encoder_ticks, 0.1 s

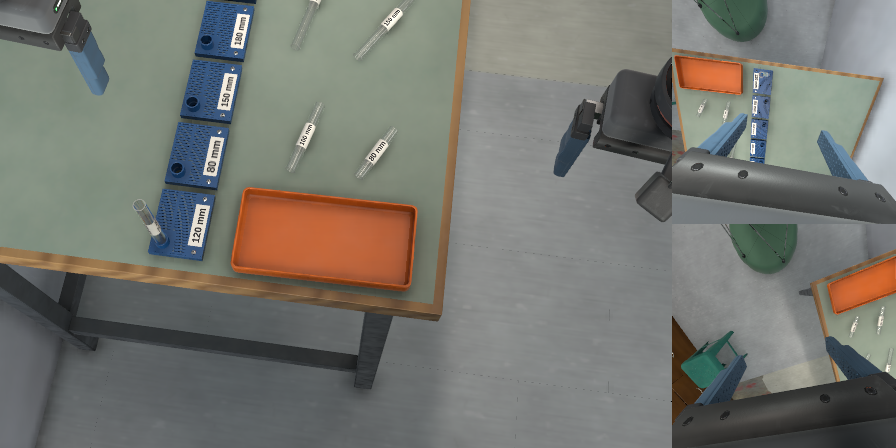R joints 117 28 -83 116 120 -97 91, 541 37 1131, 0 0 -100, 0 100 0, 110. L joints 17 112 4 114 120 -101 26, 505 571 1140, -3 -2 -100, -3 100 -2, 98. Torso joints 492. Camera 212 216 1744, 34 9 -94, 26 -97 0
3374,2363,1106,3364,3409,949,3086,110,2242,3325,2093,3350,3417,899,2347,98,492

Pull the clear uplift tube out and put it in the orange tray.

3374,2363,1106,3363,3409,949,3086,110,2215,3329,2080,3338,3462,890,2389,91,491
